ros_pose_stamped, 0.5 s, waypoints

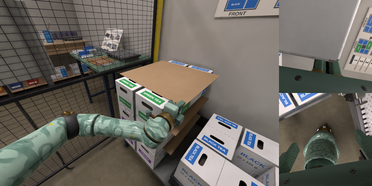R 272 -449 645, 0 1 -100, -65 -76 0, 110. L 665 -47 594, 89 -45 0, 0 0 100, 3. Base. Head 17 33. Camera 258 26 895, 80 25 -55, 29 -96 0
right_pose: {position: {x: 0.2724, y: -0.4491, z: 0.6455}, orientation: {x: -0.938, y: 0.346, z: 0.002, w: 0.003}}
right_gripper: {position: 0.1100}
left_pose: {position: {x: 0.6645, y: -0.0466, z: 0.5937}, orientation: {x: 0.602, y: 0.370, z: 0.369, w: 0.603}}
left_gripper: {position: 0.0025}
base: {forward: 0.0000, left: 0.0000, turn_left: 0.000}
head: {pan: 0.298, tilt: 0.580}

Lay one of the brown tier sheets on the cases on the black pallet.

right_pose: {position: {x: 0.2723, y: -0.4490, z: 0.6455}, orientation: {x: -0.938, y: 0.346, z: 0.002, w: 0.002}}
left_pose: {position: {x: 0.6467, y: -0.0377, z: 0.6463}, orientation: {x: 0.598, y: 0.371, z: 0.375, w: 0.604}}
left_gripper: {position: 0.0000}
base: {forward: 0.0000, left: 0.0001, turn_left: 0.001}
head: {pan: 0.297, tilt: 0.577}
